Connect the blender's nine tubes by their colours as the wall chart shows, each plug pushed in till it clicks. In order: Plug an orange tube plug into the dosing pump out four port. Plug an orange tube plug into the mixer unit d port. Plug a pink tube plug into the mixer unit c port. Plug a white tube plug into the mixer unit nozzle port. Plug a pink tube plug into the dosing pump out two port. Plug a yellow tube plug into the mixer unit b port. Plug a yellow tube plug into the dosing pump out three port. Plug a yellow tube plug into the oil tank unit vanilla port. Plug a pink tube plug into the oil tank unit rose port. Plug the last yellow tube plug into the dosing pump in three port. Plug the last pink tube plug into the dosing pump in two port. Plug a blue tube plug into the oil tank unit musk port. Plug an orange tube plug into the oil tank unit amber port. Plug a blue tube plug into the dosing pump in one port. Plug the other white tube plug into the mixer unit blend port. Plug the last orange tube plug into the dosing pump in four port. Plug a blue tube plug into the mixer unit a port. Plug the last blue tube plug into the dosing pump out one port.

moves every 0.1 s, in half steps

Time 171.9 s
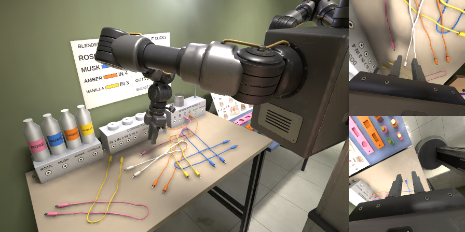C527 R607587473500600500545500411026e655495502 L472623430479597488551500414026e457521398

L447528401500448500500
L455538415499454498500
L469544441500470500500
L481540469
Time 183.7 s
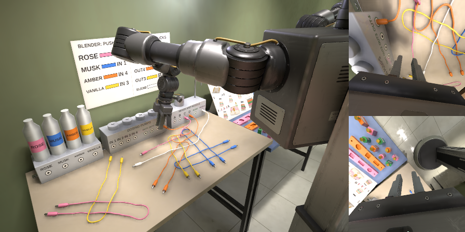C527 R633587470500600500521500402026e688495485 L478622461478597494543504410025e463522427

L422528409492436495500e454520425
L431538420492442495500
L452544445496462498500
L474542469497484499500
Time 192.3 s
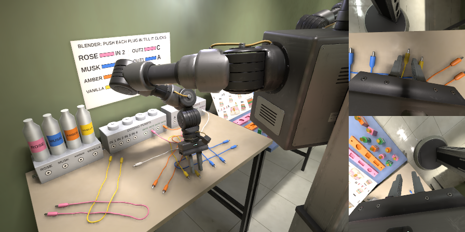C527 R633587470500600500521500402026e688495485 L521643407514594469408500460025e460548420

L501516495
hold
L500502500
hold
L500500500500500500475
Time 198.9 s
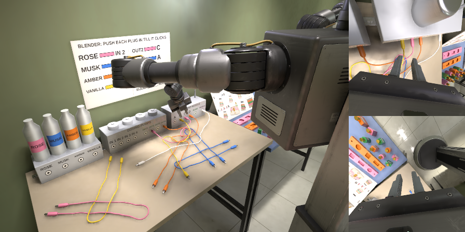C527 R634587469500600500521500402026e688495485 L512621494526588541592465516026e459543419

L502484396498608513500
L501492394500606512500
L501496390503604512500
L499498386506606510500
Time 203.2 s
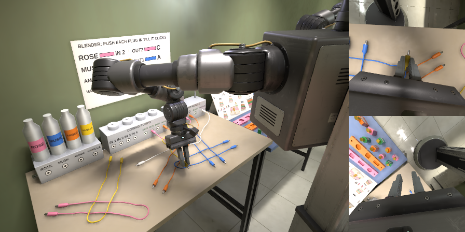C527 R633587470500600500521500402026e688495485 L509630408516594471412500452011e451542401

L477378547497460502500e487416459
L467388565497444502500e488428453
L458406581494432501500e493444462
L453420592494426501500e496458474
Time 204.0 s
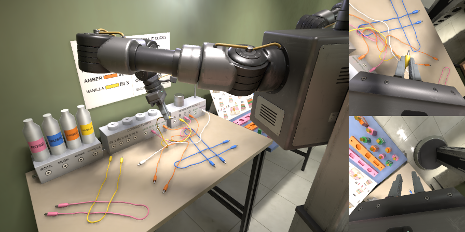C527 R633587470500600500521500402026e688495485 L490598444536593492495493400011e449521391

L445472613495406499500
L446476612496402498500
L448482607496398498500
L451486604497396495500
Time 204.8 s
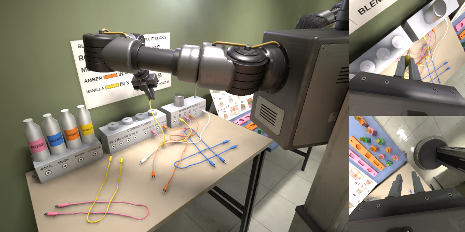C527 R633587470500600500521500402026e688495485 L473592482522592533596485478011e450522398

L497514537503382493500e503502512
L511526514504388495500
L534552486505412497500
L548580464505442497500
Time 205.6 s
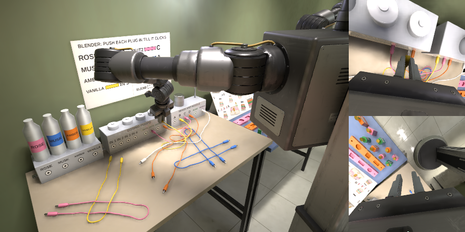C527 R633587470500600500521500402026e688495485 L482625479490590542576479562011e452534406

L500596500
L497568502
L497532502
hold
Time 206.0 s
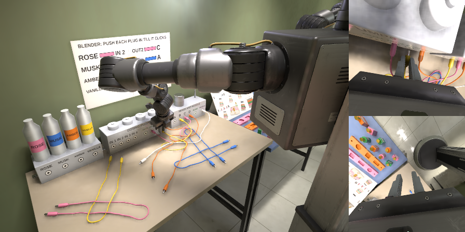C527 R633587470500600500521500402026e688495485 L482637479490590542576479561011e454542409

hold
hold
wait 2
L498500504
L495502508
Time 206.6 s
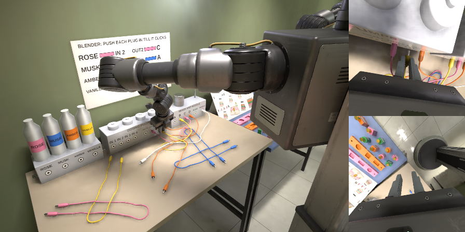C527 R633587470500600500521500402026e688495485 L482637480491590542576479561011e453542408

L493502511
L488500514
L487500517
L486500520
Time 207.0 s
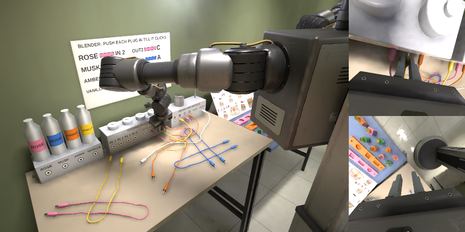C527 R633587470500600500521500402026e688495485 L480637482491590542576479561011e454542409

L485500521
L483500522
hold
hold
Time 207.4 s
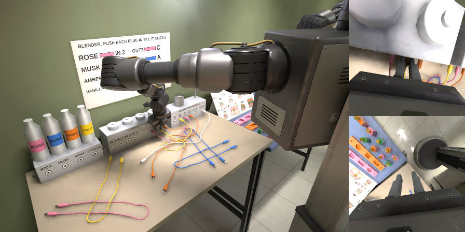C527 R634587469500600500521500402026e688495485 L479637483492591541576479561011e454542410

L495500508504500502515
L500500500
L502500499
L504496495
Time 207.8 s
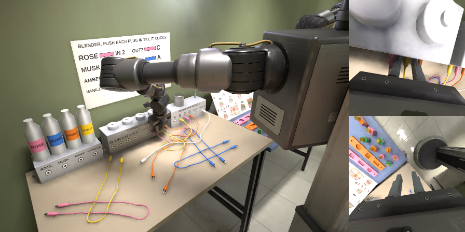C527 R633587470500600500521500402026e688495485 L479637484491590542577479561026e454542410

L504468491501500502500
L501438478501502502500e487464475
L489422451498510504500
L473424421494520506500
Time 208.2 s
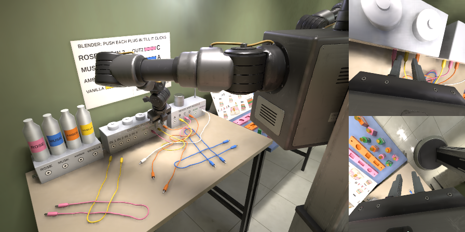C527 R633587470500600500521500402026e688495485 L478627479491590543579480559026e451536404

L453446400492526507500
L435470390492528507500
L423490392492526507500
L417498398492526507500
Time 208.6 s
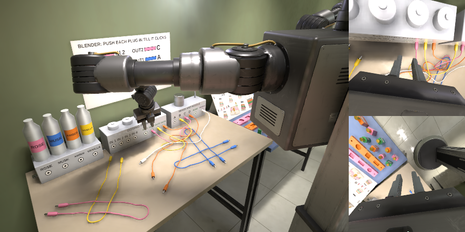C527 R633587470500600500521500402026e688495485 L466619457494592540589487544026e447533377

L410504405494526509500
L406510410494526509500
L398514417495526508500
L396518425495526508500
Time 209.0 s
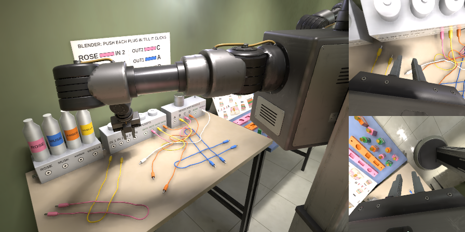C527 R633587470500600500521500402026e688495485 L446621439496593537596493526026e449534356

L396530437496526509500
L405542455496524509500
L436548476497516507500
L468544494
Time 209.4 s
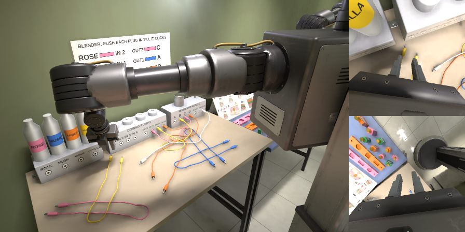C527 R633587470500600500521500402026e688495485 L428628429497594535599499511026e450534353

L489528502499502503500
hold
hold
hold
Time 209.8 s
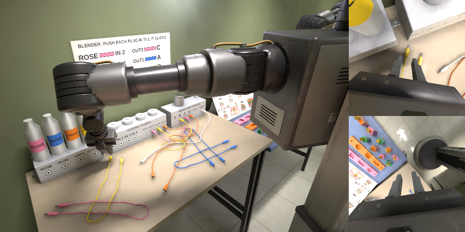C527 R633587470500600500521500402026e688495485 L426632429497594535600500510026e449534355

hold
hold
hold
L501500502
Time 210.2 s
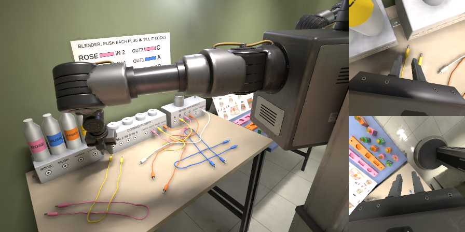C527 R633587470500600500521500402026e688495485 L426632429497594535600500510026e449534355

hold
hold
hold
L501524509
L500548516
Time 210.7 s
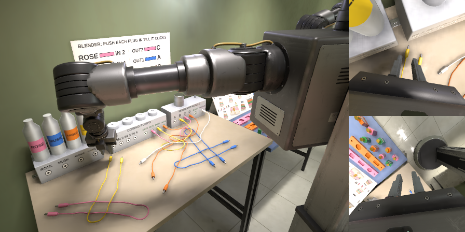C527 R633587470500600500521500402026e688495485 L426634430497594535600500510026e449535357

L500556519497500499500
L499548517
L499534514
L500522507
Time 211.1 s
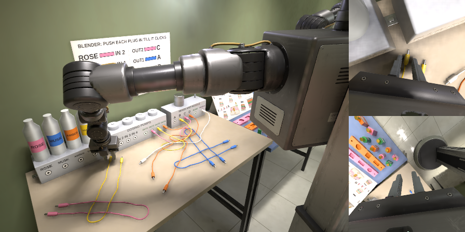C527 R633587470500600500521500402026e688495485 L426644433497594534600500510026e448537366

L500510504
hold
hold
L500500500500498500474
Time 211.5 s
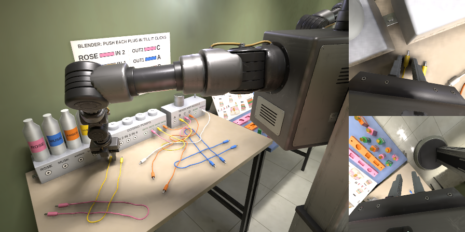C527 R633587470500600500521500402026e688495485 L426645434497594534600500510026e447538368

hold
hold
hold
hold
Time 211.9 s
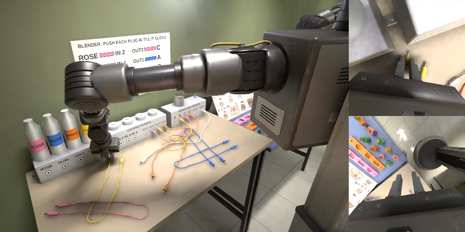C527 R633587470500600500521500402026e688495485 L426645434497594534599500511012e447538368

hold
hold
hold
hold
L500494500
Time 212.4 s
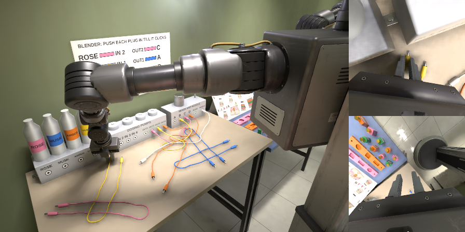C527 R633587470500600500521500402026e688495485 L426645434497594534599500511012e447538368

L502466499
L501432497
L505398492500498500500
L508376486500496500500
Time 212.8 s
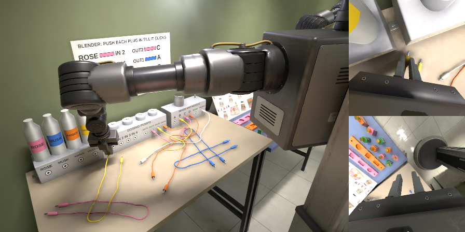C527 R633587470500600500521500402026e688495485 L426633433496594534599500511012e448535360

L513368476500490500500e516490430
L517372462500484500500e518500429
L522388440499472498500
L518412426497458499500
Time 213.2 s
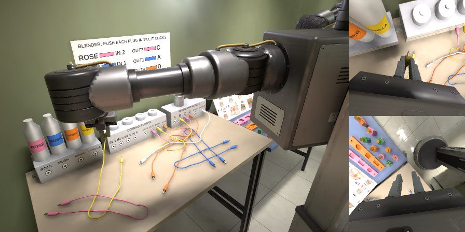C527 R633587470500600500521500402026e688495485 L429607425492594534597500523012e452534344

L483470449497444499500e508488471
L447530490499438498500
L435582523499452498500
L445612536500472500500
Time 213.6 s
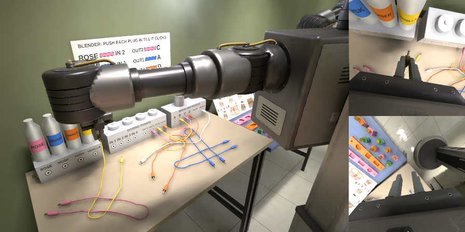C527 R634587469500600500521500402026e688495485 L422609421481594528582499557012e452532345

L461622533498486501500
L476616522
L487590513
L492564507
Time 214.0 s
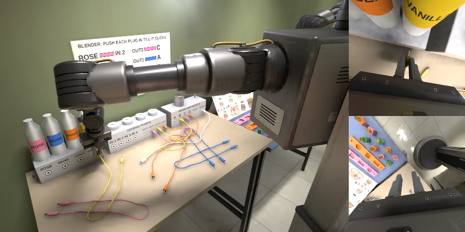C527 R633587470500600500521500402026e688495485 L416632426479595525578500563012e448534359

L498534504
hold
hold
hold
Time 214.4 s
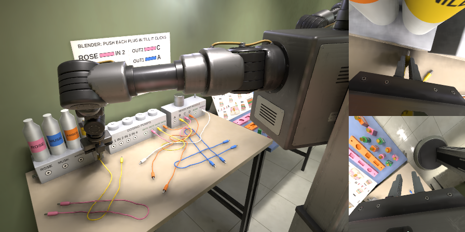C527 R633587470500600500521500402026e688495485 L416637426479594526578500562012e448535361

hold
L498500504
L495502508
L493502511
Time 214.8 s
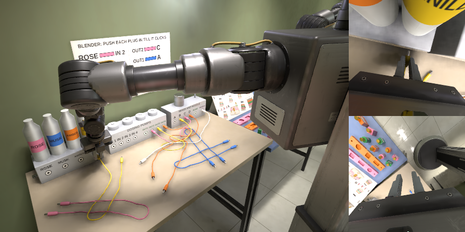C527 R633587470500600500521500402026e688495485 L415637427479594526578500562012e448535362

L489500513
L486498515
L485500521503500501500
L484500524
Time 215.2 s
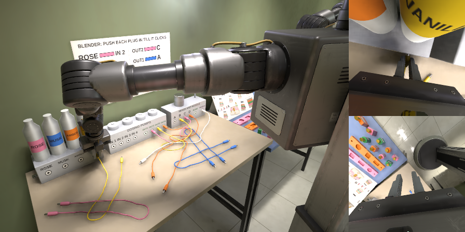C527 R633587469500600500521500402026e688495485 L413637429480595525578500562012e448536365

L485500521
L485500521
L490500518
hold
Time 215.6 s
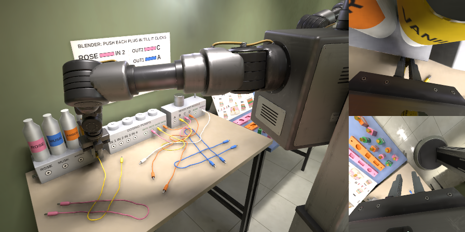C527 R634587469500600500521500402026e688495485 L412637430480595525578500563012e447536367

hold
hold
L496500509504500502514
L501500502
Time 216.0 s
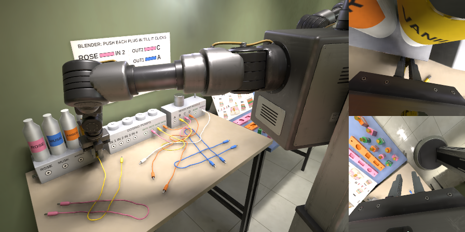C527 R633587469500600500521500402026e688495485 L412637430480594526578500563014e447536367

L503500501
L501496495
L504470491500498500500
L506442480500494500500
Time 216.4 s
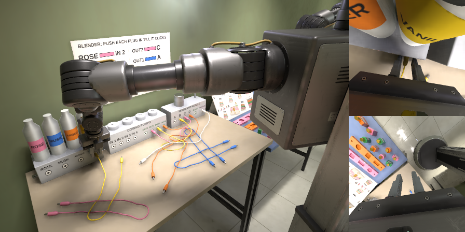C527 R633587470500600500521500402026e688495485 L413633430479594526577500563026e448535364

L506424456499482498500
L502422433496466498500e518494429
L495442412496454498500
L491466393498446497500
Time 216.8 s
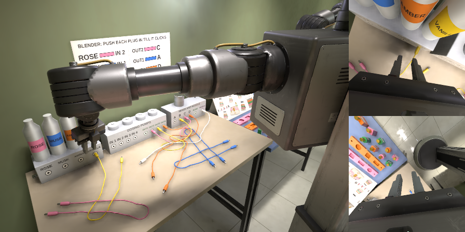C527 R633587470500600500521500402026e688495485 L413619415474595519559500581026e450533350

L487490382497442495500
L486504380497442495500e524502439
L486514380497444495500e523506446
L486520384499444494500
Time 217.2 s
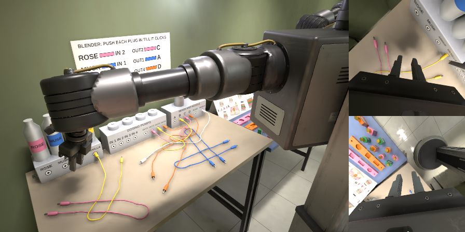C527 R633587470500600500521500402026e688495485 L410621390473596506521500598026e455533336

L484534397500446496500
L484548412498452497500
L486550443499470498500
L491544473
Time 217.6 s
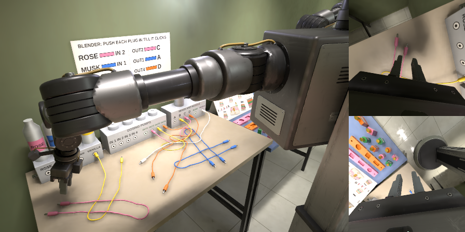C527 R633587470500600500521500402026e688495485 L407630374474597499493500600026e457534332

L496526493500498500500
hold
hold
hold
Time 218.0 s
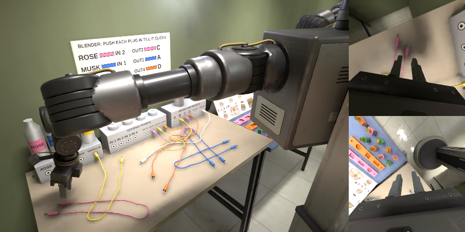C527 R633587470500600500521500402026e688495485 L406632374474597498493500600026e457535333

L500500500
L497514499
L490538499500502500500
L487552498499504503500e490516522
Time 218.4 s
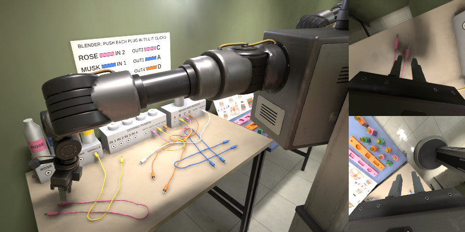C527 R633587470500600500521500402026e688495485 L406636374474597498493500600026e456535335

L486552499
L488542500
L492528498
L496516498
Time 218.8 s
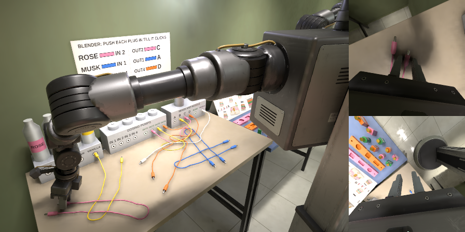C527 R633587470500600500521500402026e688495485 L403645374473596498495500600026e454538340

hold
L500500500
L500500500500500500474
hold
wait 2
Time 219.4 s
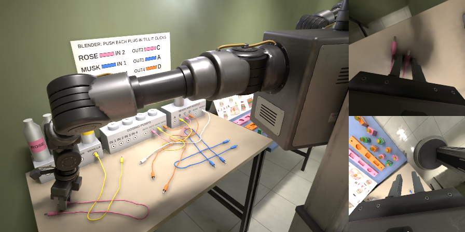C527 R633587470500600500521500402026e688495485 L403645373473596499495500600025e454538341

hold
hold
hold
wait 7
L500472500
